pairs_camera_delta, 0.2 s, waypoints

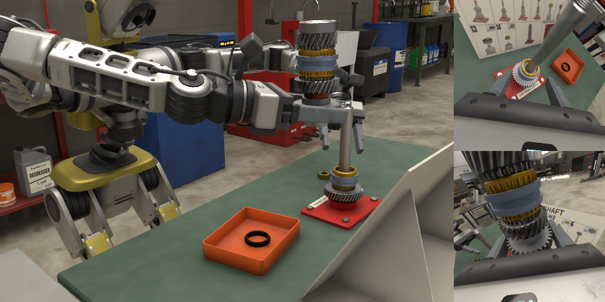R 150 -63 647, 98 6 18, 16 32 -93, 73. L 265 -12 986, -4 83 -56, -99 -11 -9, 69. Base. Camera 1217, -4 -94 -33

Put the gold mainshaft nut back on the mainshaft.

R: position x=+9 y=-18 z=+24 rotation rx=-0.1 ry=-0.1 rz=-0.2 grip=-10 | L: position x=+0 y=-5 z=+13 rotation rx=+4.5 ry=-7.3 rz=+3.0 | base forward=+0 left=+0 turn_left=+0.0
